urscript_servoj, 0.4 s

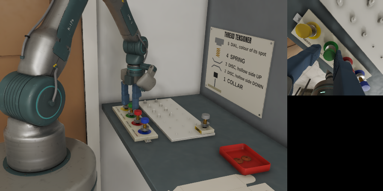R joints 9 31 111 0 39 -169, 530 -83 62, -1 0 -100, -35 -94 0, 38. Torso joints 124. Base. Camera -549 -507 517, 89 32 -33, 34 -94 2
servoj([0.1639, 0.5328, 1.9323, -0.0001, 0.6792, -2.9481])
rq_move(147)
set_torso([0.124])
set_base([0.000, 0.000, 0.0000])

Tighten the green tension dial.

servoj([0.1627, 0.5344, 1.9304, 0.0010, 0.6809, -2.9393])
rq_move(255)
set_base([0.000, 0.000, 0.0002])
